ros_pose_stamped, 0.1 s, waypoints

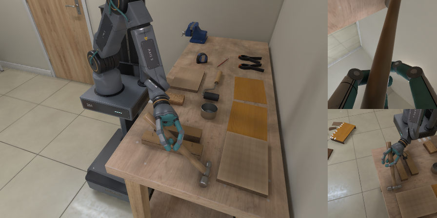R 436 476 1016, 81 48 -33, 7 48 88, 8, tips 0 10 123, 12 7 146, -11 7 146. Camera 823 595 1502, -73 -26 -63, -34 94 0
pose: {position: {x: 0.4355, y: 0.4762, z: 1.0160}, orientation: {x: 0.259, y: 0.773, z: 0.440, w: 0.377}}
gripper: {position: 0.0084}
thumb: {thumb_x: 0.0000, thumb_y: 0.0097, thumb_z: 0.1231}
index: {index_x: 0.0118, index_y: 0.0071, index_z: 0.1465}
middle: {middle_x: -0.0115, middle_y: 0.0065, middle_z: 0.1461}

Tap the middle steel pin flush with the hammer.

pose: {position: {x: 0.4353, y: 0.4771, z: 1.0188}, orientation: {x: 0.285, y: 0.763, z: 0.460, w: 0.353}}
gripper: {position: 0.0112}
thumb: {thumb_x: 0.0000, thumb_y: 0.0143, thumb_z: 0.1187}
index: {index_x: 0.0120, index_y: 0.0074, index_z: 0.1468}
middle: {middle_x: -0.0115, middle_y: 0.0070, middle_z: 0.1471}
